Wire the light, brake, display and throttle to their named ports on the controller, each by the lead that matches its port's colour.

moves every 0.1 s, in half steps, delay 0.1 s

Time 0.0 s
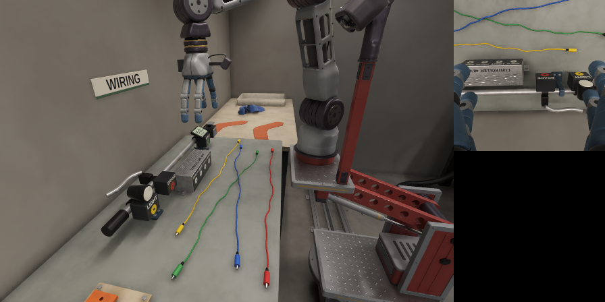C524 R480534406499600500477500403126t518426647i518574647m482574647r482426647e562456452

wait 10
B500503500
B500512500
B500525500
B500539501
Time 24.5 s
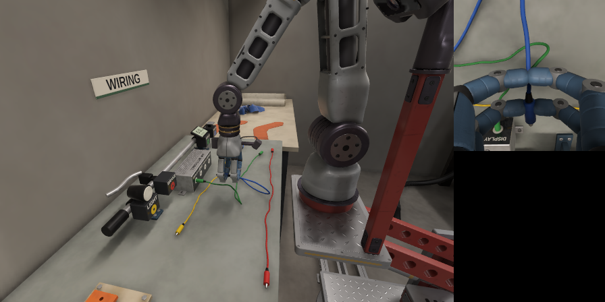C524 R499587402500600499478499403000t518493630i518505630m482510628r482489628e559451397

R492502635
R491504637
R486520628502498499500
R478544616
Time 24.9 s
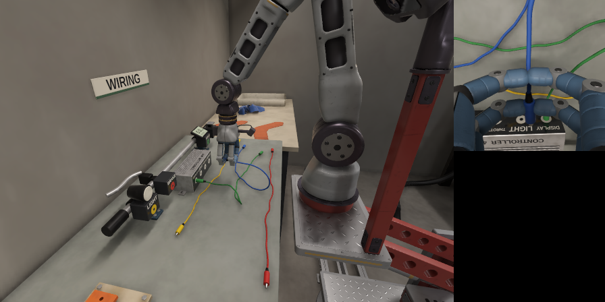C524 R498588429500600499476499403000t518493630i518505630m482510628r482489628e555452405

R470566589
R468576558
R471570528
R478556511
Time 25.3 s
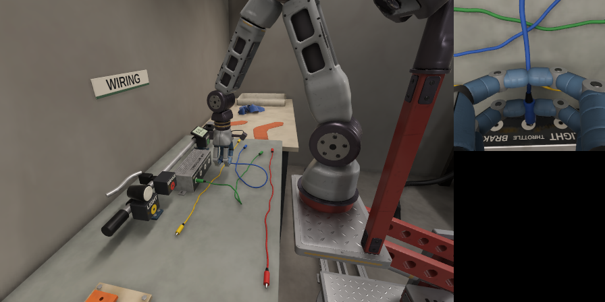C524 R492601445500600499477500403000t518493630i518505630m482510628r482489628e540458418

R487536504
R492518501
hold
hold
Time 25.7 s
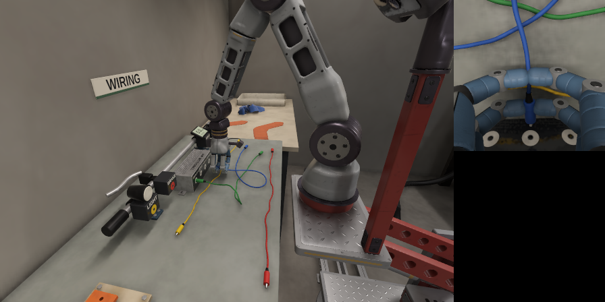C524 R490607446500600500477500403000t518493630i518505630m482510628r482489628e531463422

hold
hold
R492500502i500468468
R485500505500502500500
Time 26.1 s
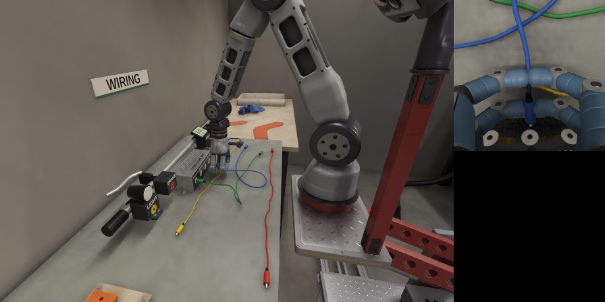C524 R490607446500600500477500403000t518493630i518505630m482510628r482489628e531463422

R479500507
R477500507500504500500
R478500505
R480500504
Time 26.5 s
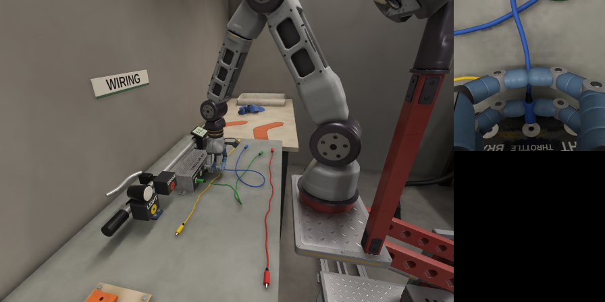C524 R486607447500600500475500403000t518494630i518505630m482510628r482489628e529464423

R480500504
R479500507
R477498507
R473498508
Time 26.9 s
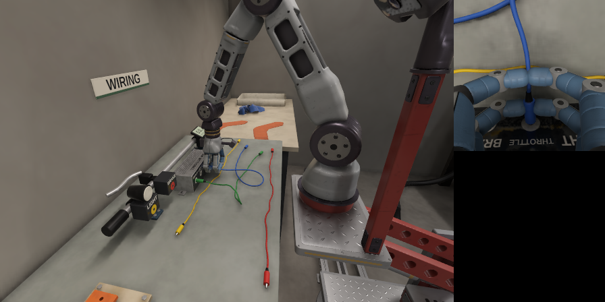C524 R483607448501600500475500403000t518493630i518505630m482510628r482489628e528465423

hold
R481500506
hold
hold
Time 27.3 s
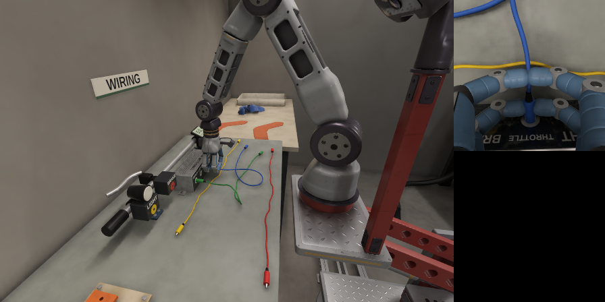C524 R482607448500600500475500403000t518494630i518505630m482510628r482489628e527465423

hold
R493500504
R503500501
R503500501
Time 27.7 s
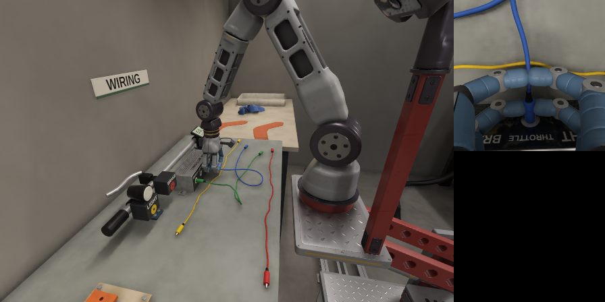C524 R482607448500600500475500403000t518494630i518505630m482510628r482489628e527465423

Rm500469474
R502500499
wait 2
R500500500t501520484i500471472m500471478r500529478
R499500503t501509492i500485486m500483490r500517490
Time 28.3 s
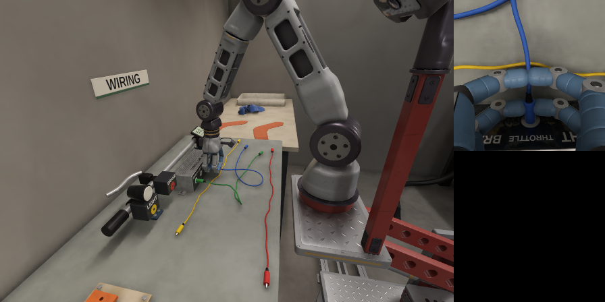C524 R482607448500600500475500403000t518494630i518505630m482510628r482489628e528465423

Rt500495499i500504498m500500499r500501500
Rt500490501i500512500m500507502r500493502
R498502501t500489502i500513501m500507502r500493502
Rm500506502r500493502
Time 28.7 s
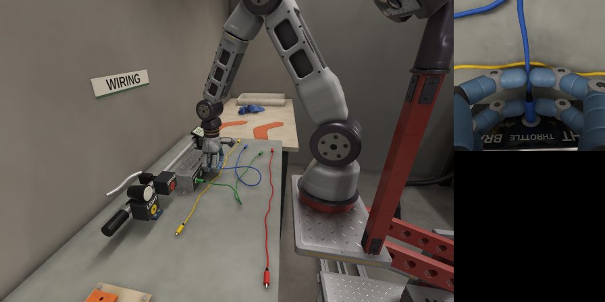C524 R482607448500600500475500403005t518489629i518510629m482513629r482487629e528465423

Rt500498500i500503501m500503501r500497501
Rm500500499r500500499
Ri500499500m500499500r500501500
R500498500m500499500r500501500
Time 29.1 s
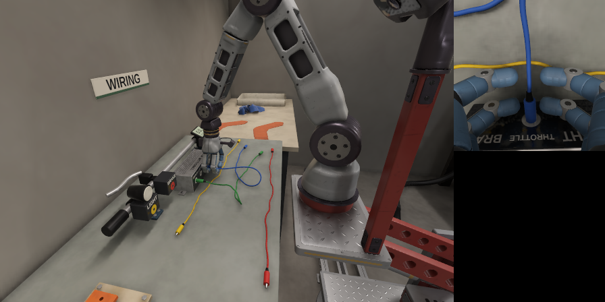C524 R482607448500600500475500403020t519482631i518518631m482518631r482482631e527465423

R500496500
R500488500
R502480499
R510464499500502500500
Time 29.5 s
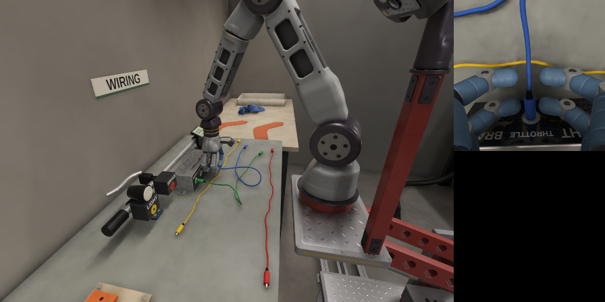C524 R482606448500600500475500403020t518482631i518518631m482518631r482482631e528464423

R519450500500506500500
R530432516500520500500
R537426537500534500500
R540440567500548500500
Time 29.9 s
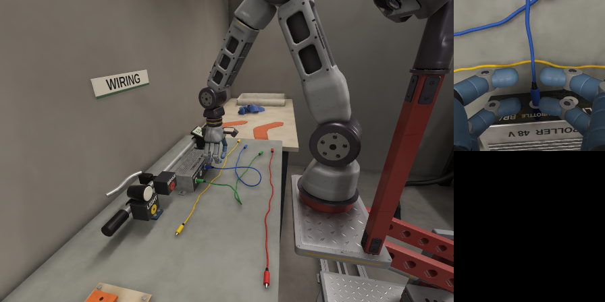C524 R487595450500600500466500406020t518482631i518518631m482518631r482482631e537460419

R537464589500554500500
R533488603499558498500
R528498602499558498500
R525504599499558498500
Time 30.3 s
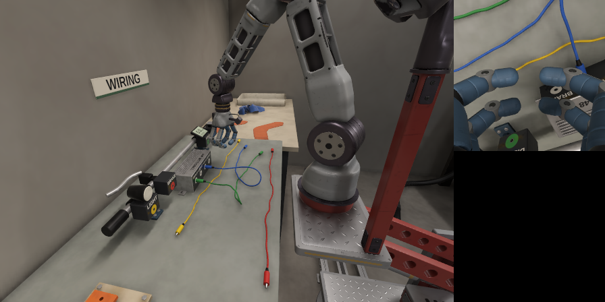C524 R494588468500600500434500425020t518482631i518518631m482518631r482482631e545458422

R524504595500558500500
R523504593502558499500
R523504593502558499500
R524504595501558497500
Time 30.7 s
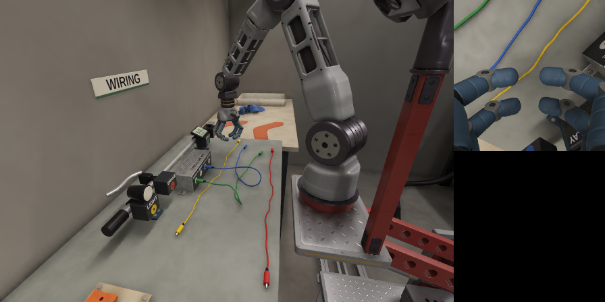C524 R499589487500600500410500457020t518482631i518518631m482518631r482482631e544461433

R525504597500558500500
R524504602500558500500
R527502605502556499500
R526504601501550497500
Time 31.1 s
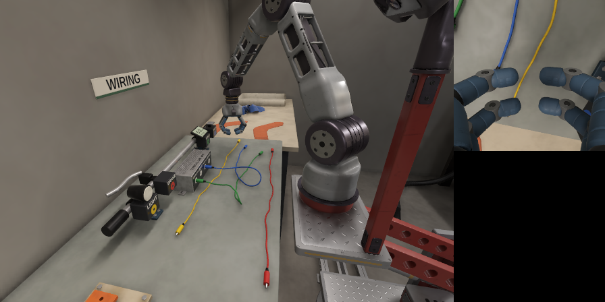C524 R504589507500600499400500496020t518482631i518518631m482518631r482482631e544466444

R523502593502544499500
R518504578500534500500
R515502560502524499500
R509502535502512499500
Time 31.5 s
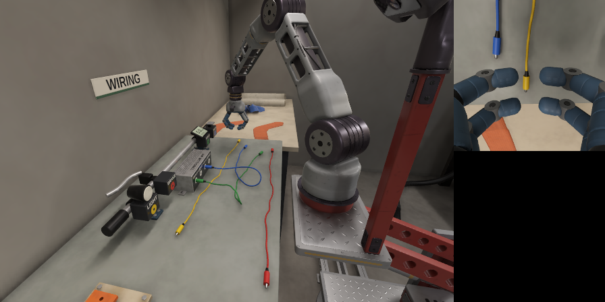C524 R509590524500600499403500524020t518482631i518518631m482518631r482482631e545472455

hold
hold
R499500498500500500500
hold
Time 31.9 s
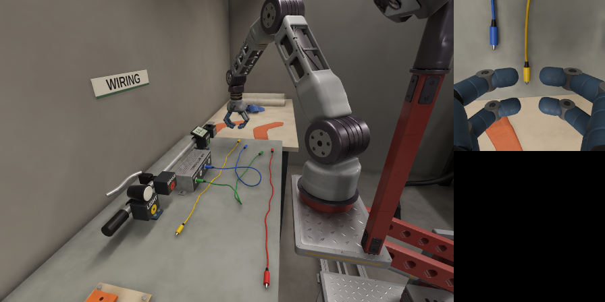C524 R510590527500600500404500528020t518482631i518518631m482518631r482482631e545474457

R500508500t500499500i500501500m500501500r500499500
R500524500500502500500
R502544499
R504560499500502500500m500501500r500499500
R504568499500502500500
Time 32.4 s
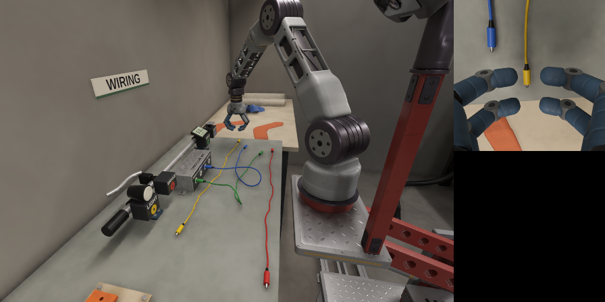C524 R510594527500600500404500529021t518481631i518519631m482518631r482482631e544476459

R504568499500504500500
R502562499
R502552499
R500540500
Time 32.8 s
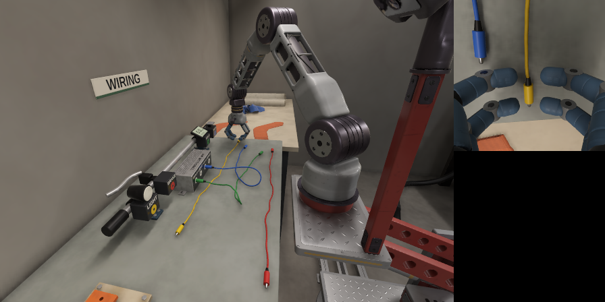C524 R510608527500600499405500531022t518481631i518519631m482519631r482481631e542481465

R500526500
R500516500
hold
hold
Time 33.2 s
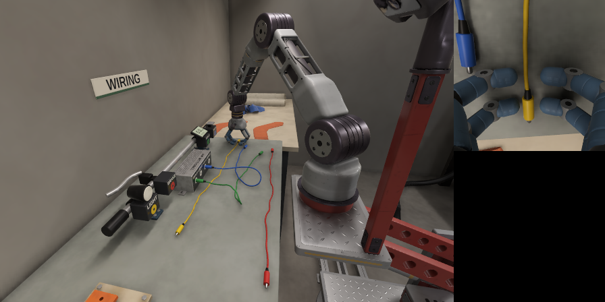C524 R510613527500600500405500531022t518481631i518519631m482519630r482481630e540484467

Rt500502500i500499500m500499500r500501500
Rt500505500i500495500m500495500r500504500
hold
Rt500504500i500495500r500504500
Ri500495501m500496501r500504501
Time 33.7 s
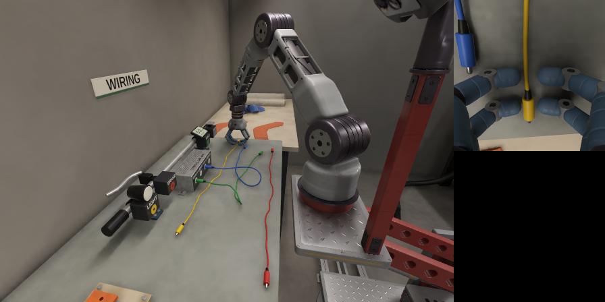C524 R510614527500600500405500531014t518485630i518515630m482515630r482484630e540484467

Rt500502501m500496501r500504501
Rt500503500i500495500m500496500r500504500
Rt500504500i500495500m500501500r500499500
Rt500504500i500495500m500501500
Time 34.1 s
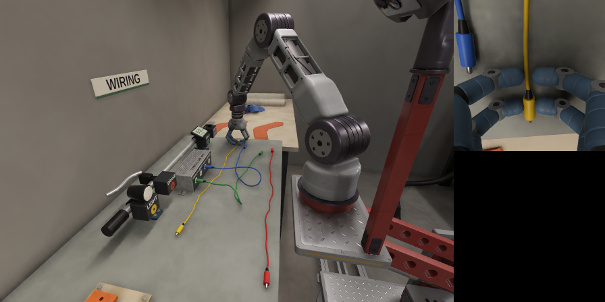C524 R510613527500600500405500531006t518488631i518510631m482513631r482487631e540484467

Rt500504500i500495500
Rt500504500i500495500
Rt500504500i500494500
Rt500503497i500493496m500494497r500506497
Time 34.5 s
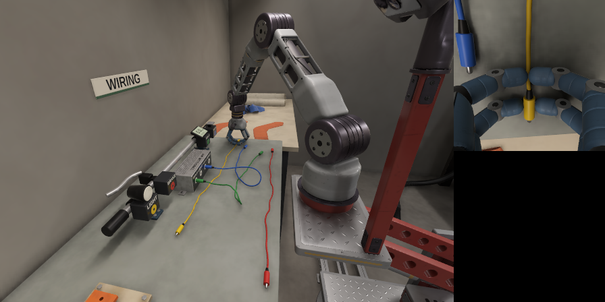C524 R510613527500600500405500531000t519491631i518507631m482513630r482485630e540484467

Rt500513490i500480485m500480487r500520488
Rt500521482i500470472m500470476r500530476
Rt500523480i500468468m500469473r500532473
Rt500522481i500468469m500470475
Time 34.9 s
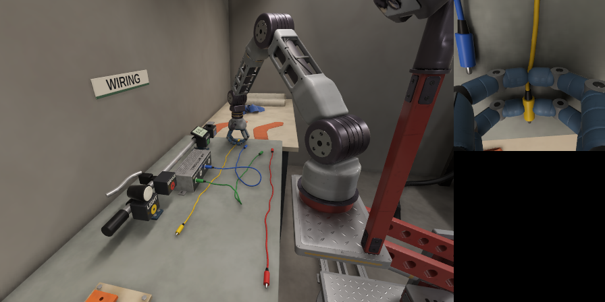C524 R510614527500600500405500531000t519493630i518506630m482510628r482488629e540484467

R499492498r500531475
R499480498t500521482
R500460500500492500500
R500446500500482500500
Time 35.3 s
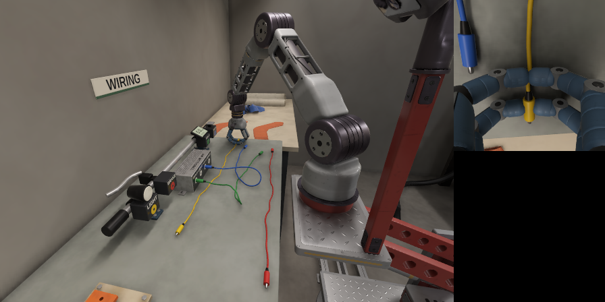C524 R510612527500600500405500531000t519494629i518506630m482510628r482489628e541483466

R499436498501468502500i500469471
R498432492501456502500
R499432484500448500500
R495438472500444500500
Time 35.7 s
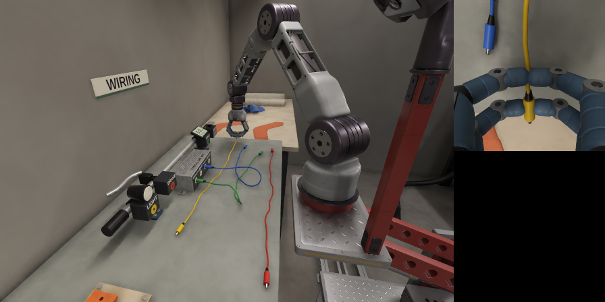C524 R510600527499600500401499511000t519494629i518505629m482510628r482489628e543477461

R494450460500444500500
R491460452500444500500
R491474446500444500500
R490484442500442500500
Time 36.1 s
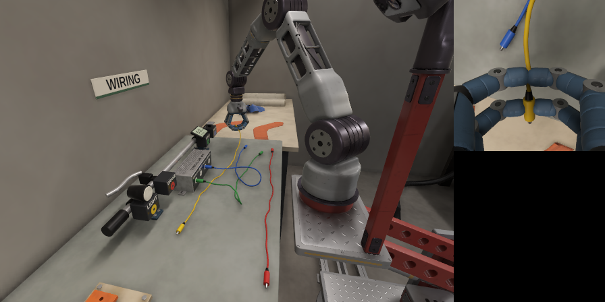C524 R509590519500600500404500473000t519494629i518505629m482510628r482489628e545470452

R489492440500442500500
R489496438500442500500
R489500438498444501500
R490500436498444501500
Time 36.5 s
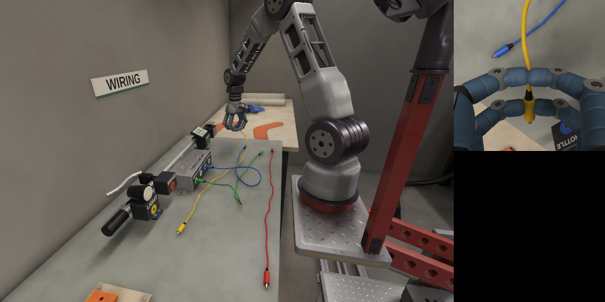C524 R507587508500600500422500437000t519494629i518505629m482510628r482489628e546465444

R490500434498444501500
R488500428500444500500
R485500421500444500500
R484500411500446500500
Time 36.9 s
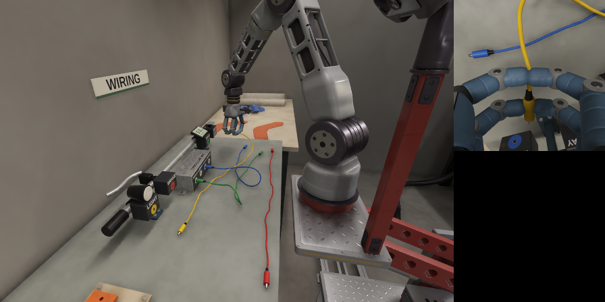C524 R505587494500600500452500412000t519494629i518505629m482510628r482489628e546462437

R484500396500464500500
R481500380
R477498369498498501500
R477500367
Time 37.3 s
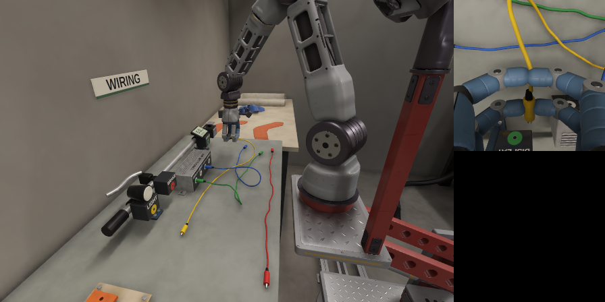C524 R501587474500600500476501403000t519494629i518505629m482510628r482489628e548458425

R477502369
R476508371
R470528386
R463554405
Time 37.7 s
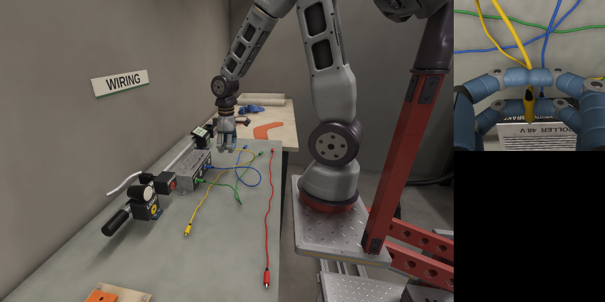C524 R496588447500600500477500403000t519494629i518505629m482510628r482489628e549454413

R462572439
R465576469
R473564494500500500500
R480548502
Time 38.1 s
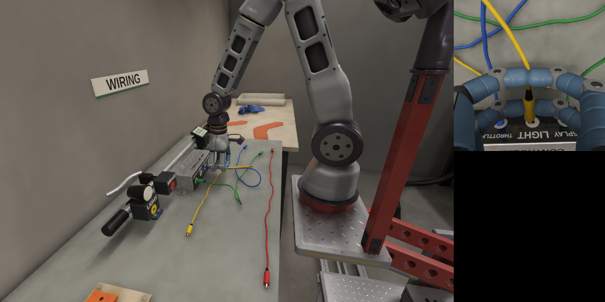C524 R489600433500600500476500403000t519494629i518505629m482510628r482489628e537458413

R489526504
hold
hold
hold
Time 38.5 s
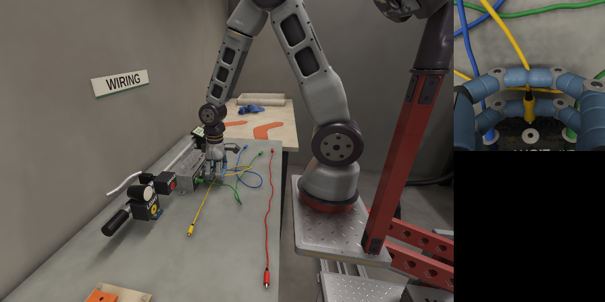C524 R486607433500600500477500403000t519494629i518505629m482510628r482489628e530462416

hold
R492500502
R483500505
R477502505
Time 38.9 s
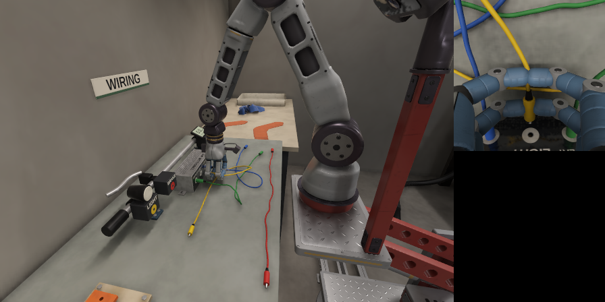C524 R486607434500600500477500403000t519494629i518505629m482510628r482489628e530462416

R477502505
R478500505
R478498505
R480500504
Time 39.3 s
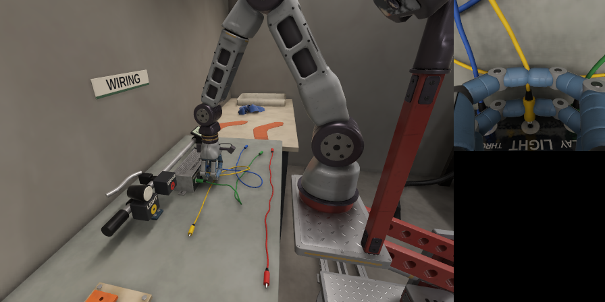C524 R481607435500600500477500403000t519494629i518505629m482510628r482489628e527463416

R479500507501500502500
R475500508
R473500507
R475500506
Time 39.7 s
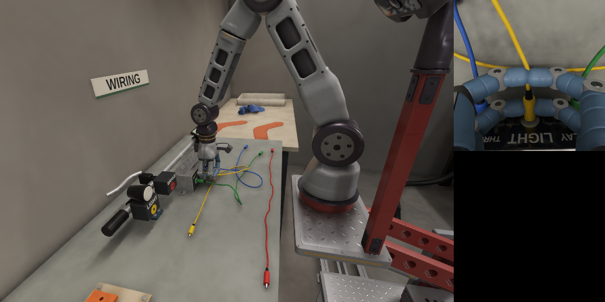C524 R479607435500600500477500403000t519494629i518505629m482510628r482489628e526464417

hold
hold
R492498502
R503498501
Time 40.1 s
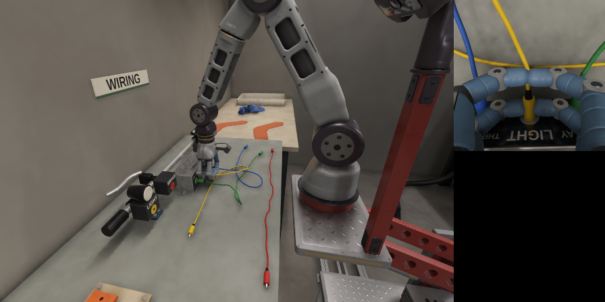C524 R478607435500600500477500403000t519494629i518505629m482510628r482489628e525464417

R504500501
hold
R502500499
hold
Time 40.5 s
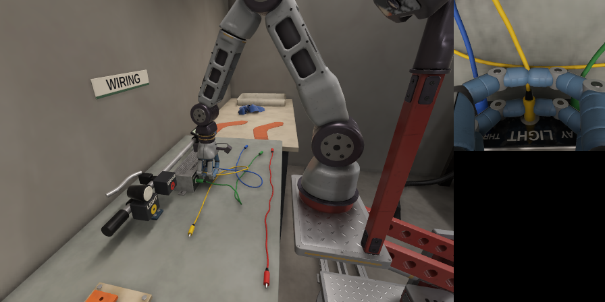C524 R479607435499600500477500403000t519494629i518505629m482510628r482489628e526464417

hold
R500500500t499519484i500472475m500472478r500528478
R498500501t499508493i500486489m500484490r500517490
Rt499494500i500505499m500501500r500501500
Rt500489501i500513501m500507502r500494502
Rt500489501i500514501m500508502r500493502
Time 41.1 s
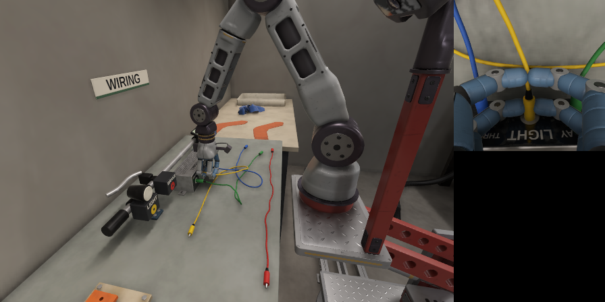C524 R478607435499600500477500403001t519490629i518507629m482512629r482488629e526464417

Ri500510502m500507502r500493502
Rt500498501i500503501m500503501r500497501
R501498502t500501500r500499500
hold
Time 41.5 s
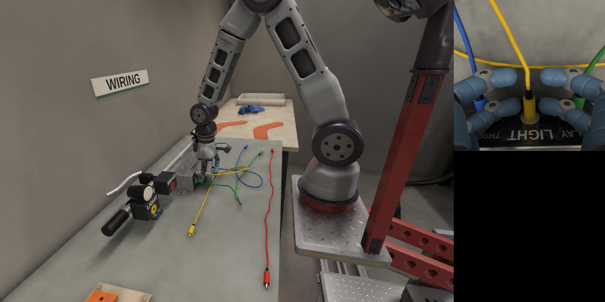C524 R478607435499600500477500403021t519481631i518518630m482518630r482483630e526464417

R501492502
R500486500m500499500r500499501
R506470498500498500500
R513456494500496500500
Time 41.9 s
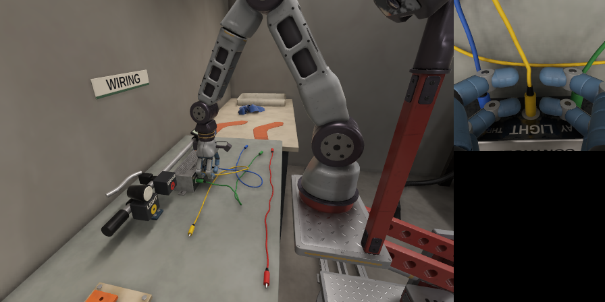C524 R478605436499600500477500403020t519482630i518518631m482518631r482482631e527463416

R519440486500486500500r500501500
R518434471500470500500
R513440454500454500500
R505456436500446500500
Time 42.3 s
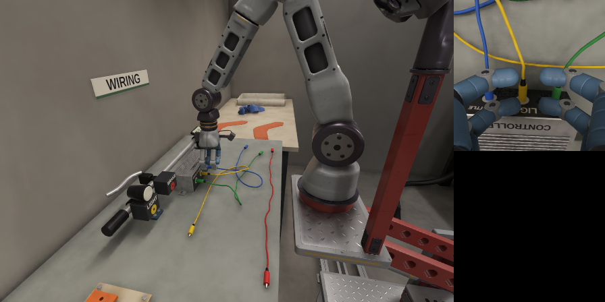C524 R482593432499600500491500400019t519482630i518518631m482517631r482482631e537458412

R495474426500444500500
R488488422500442500500
R483498426498442501500
R481502428497442499500
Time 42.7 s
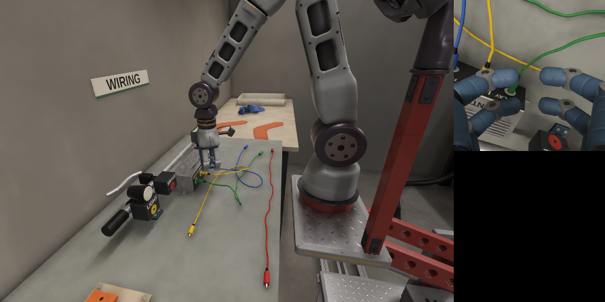C524 R481588417499600501530501405019t519482630i518518631m482517631r482483631e543455404

R482502430500442500500
R482502430500442500500
R483502428498442501500
R483504428498444501500
